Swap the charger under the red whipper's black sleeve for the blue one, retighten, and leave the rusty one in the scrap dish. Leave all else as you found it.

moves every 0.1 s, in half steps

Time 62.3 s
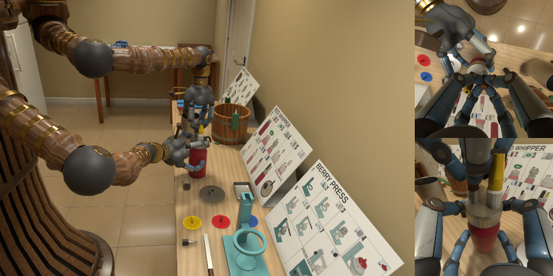C528 R496661528566532568535567434096t500441678i558501678m505557678r444494678e438592388 L496633534500600500412500547013t500517678i516500678m500484678r484500678e419551464

Rt502520494 L498474501t500492496m500512494r513500493
Rt502520494 L498456501498502501500
Rt502520495 L499440503496502500500i487499493e510464509
Rt502520495 L504424500491500499500m499512493e515442516
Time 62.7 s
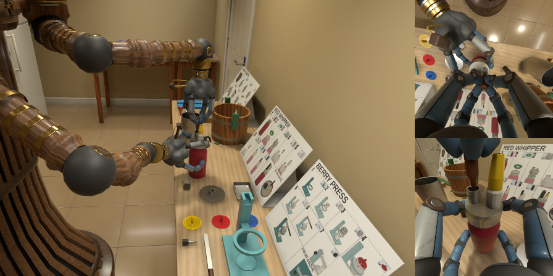C528 R496661528566532568535567434096t500441678i558501678m505557678r444494678e438592388 L496624533500600499413501549013t500516678i516500678m501484678r484500678e419546464

Rt502520494 L515414494488502498500e520436522
Rt502520494 L538426481484504498500
Rt502520494 L558448468484504498500
Rt502520495 L574474458484504498500
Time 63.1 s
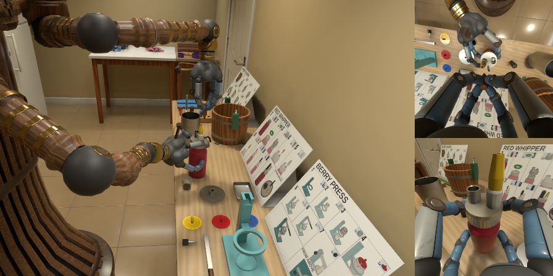C528 R496661528566532568535567434096t500442678i558501678m505557678r444494678e438593388 L502609530502599490413507550013t500516678i516500678m500484678r484500678e424534469

Rt502520495 L580498453483504496500e543490543
Rt502520495 L582516452481502497500e544500545
Rt502520494 L578526452481502497500e547510548
Rt502520494 L575540455483504494500e547522548
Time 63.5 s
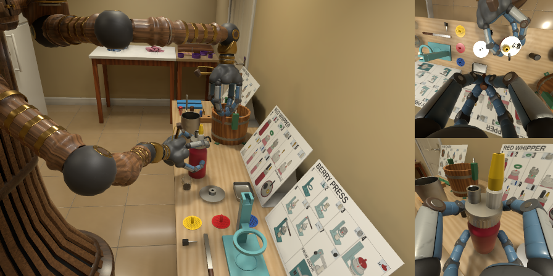C528 R496661528566532568535567434096t500441678i558501678m505557678r444494678e438592388 L523611517502597476415514551013t500516678i516500678m500484678r484500678e433534478

Rt502520494 L569552457482504492500e545530547
Rt502520495 L561566463482502492500e542538546
Rt502520495 L554576468483502494500e541546548
Rt502520494 L544586476483502494500e539554549
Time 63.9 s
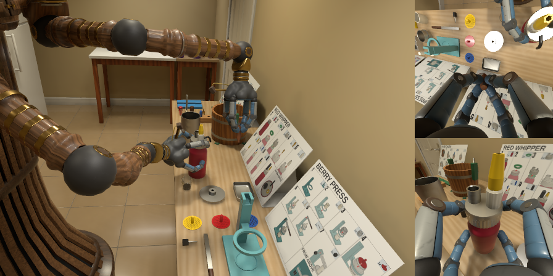C528 R496661528566532568535567434096t500441678i558501678m505557678r444494678e438592388 L537624508504594465417523551013t500516678i516500678m500484678r484500678e441541488

Rt502520494 L536590481482502492500e533558545
Rt502520494 L526596485482502492500e529560545
Rt502520495 L519600488483502494500e528566549
Rt502520495 L512602493483502494500e524566551
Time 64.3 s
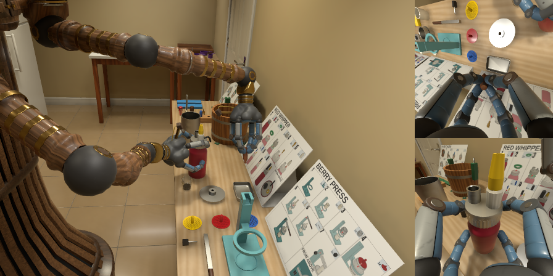C528 R496661528566532568535567434096t500442678i558501678m505557678r444494678e438592388 L544645503505588453419531550013t500516678i516500678m500484678r484500678e448553497

Rt502520494 L507600497482502492500
Rt502520494 L503592501484500493500
Rt502520494 L499580503487500494500
Rt502520495 L499550503490500496500
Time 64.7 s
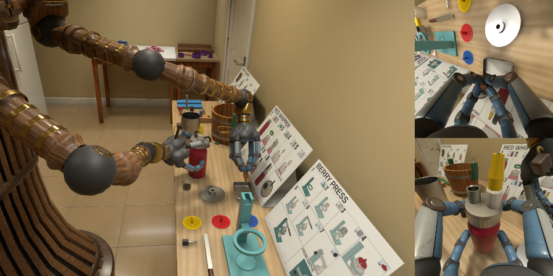C528 R496661528566532568535567434096t500442678i558501678m505557678r444494678e438592388 L546665502508582443422540547013t500516678i516500678m500484678r484500678e451566506

Rt502520495 L496520501
Rt502520494
Rt502520494
Rt502520494
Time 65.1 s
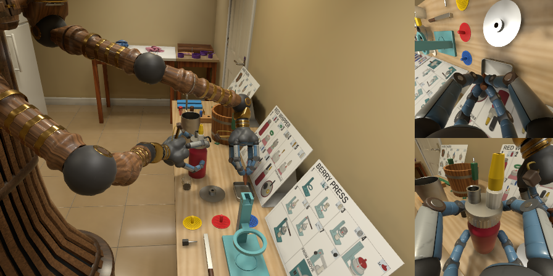C528 R496661528566532568535567434096t500442678i558501678m505557678r444494678e438592388 L546667502508581442422542546013t500516678i516500678m500484678r484500678e451568507

Rt502520495
Rt502520495 L499510503
Rt502520494 L496534501e505524524
Rt502520494 L496552501500498500500e505534528
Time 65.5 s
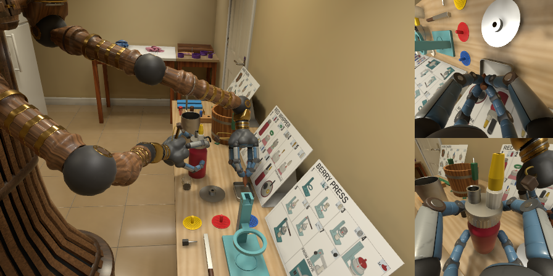C528 R496661528566532568535567434096t500442678i558501678m505557678r444494678e438592388 L546671502508581442422542546013t500516678i516500678m500484678r484500678e451570509

Rt502520494 L496550501
Rt502520495 L496542500
Rt502520495 L496532501i487500493m500511494r514501493
Rt502520494 L496522501
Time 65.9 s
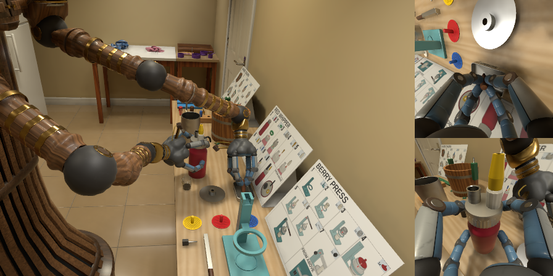C528 R496661528566532568535567434096t500442678i558501678m505557678r444494678e438592388 L546680502509581442421541546013t500517678i516500678m500484678r484500678e451576512

Rt502520494 L496512501
Rt502520494
Rt502520495
Rt502520495
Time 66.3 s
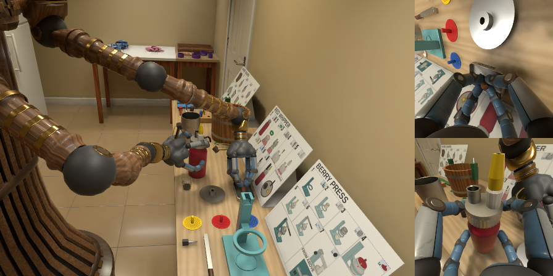C528 R496661528566532568535567434096t500442678i558501678m505557678r444494678e438592388 L546682502509580441421542545013t500517678i516501677m500485677r483501679e451577513

Rt502520495 Lt500494497i493499496m500506497r509500495
Rt502520494 L498502501503498501500t500499499i499500499m500501499r502500499
Rt502520494 L498502501501496504500t500501500i501500500m500499500r499500500
Rt502520494 Lt500501500i501500500m500499500r499500500
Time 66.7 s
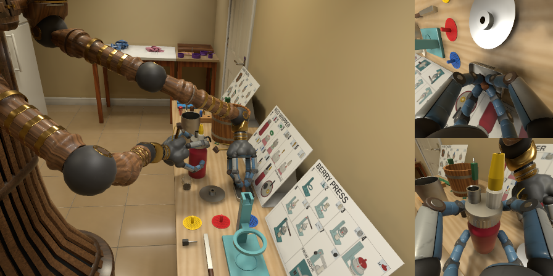C528 R496661528566532568535567434096t500441678i558501678m505557678r444494678e438592388 L546682502509581442420541544015t500519679i517501677m500484677r482500679e451578513

Rt502520495 L496492500501498502500t500502500i502500500m500498500r498500500
Rt502520494 L497476499t500502499i502500500m500498500r498500499
Rt502520494 L498456501t500507499i508500500m500492500r492500499
Rt502520494 L497438503503500501500t500507500i508499501m500491501r492500500e504462488
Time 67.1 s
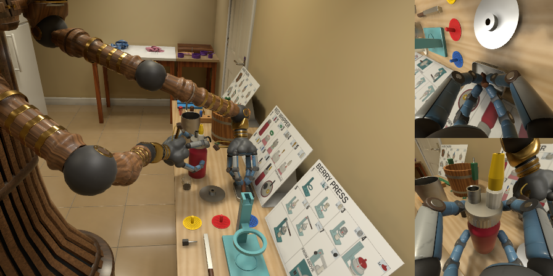C528 R496661528566532568535567434096t500441678i558501678m505557678r444494677e438592388 L546678502509581442419540543022t500522678i520501677m500480677r479500678e451574510

Rt502520495 L496422506504500500500i507499501e500450478
Rt502520495 L495406515507500501500i504499501e499444477
Rt502520494 L491400527510500503500m500498501e498442479
Rt502520494 L487402542510502503500e503446490
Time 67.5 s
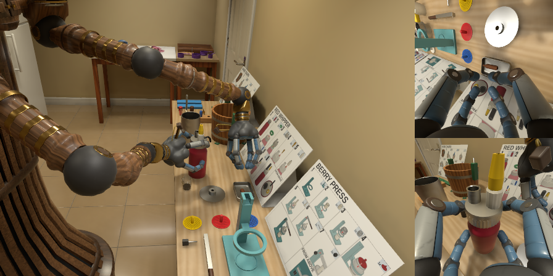C528 R496661528566532568535567434096t500441678i558501678m505557678r444494678e438592388 L545658505509584446419538545035t500527678i527500678m500473678r473500679e450561502

Rt502520494 L484410556510502503500
Rt502520495 L481422570508502503500
Rt502520495 L478432580507502501500
Rt502520494e496510500 L477442589510500503500e511472522
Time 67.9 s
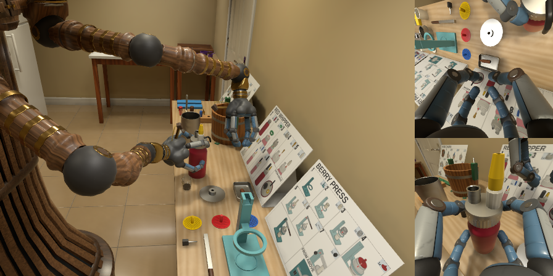C528 R496661528566532568535567434096t500441678i558501678m505557678r444494677e438592388 L541641520508587452419534548035t500527678i527500678m500473679r473500679e449551501

Rt502520494 L474450592510500503500e513472527
Rt502520494 L472460597510502503500e515484533
Rt502520495 L473466599510502503500e516496535
Rt502520495 L472472602510502503500e518496540
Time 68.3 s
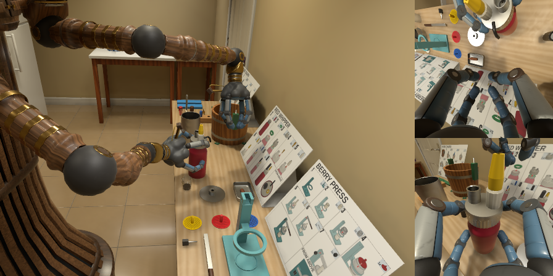C528 R496661528566532568535567434096t500442678i558501678m505557678r444494678e438592388 L536632538507590457419530550035t500527678i527500678m500473679r473500679e451545505

Rt502520494 L470478602510502503500
Rt502520494 L472482602508500503500
Rt502520494 L472486602510500503500e519504548
Rt502520495 L471490600509500501500
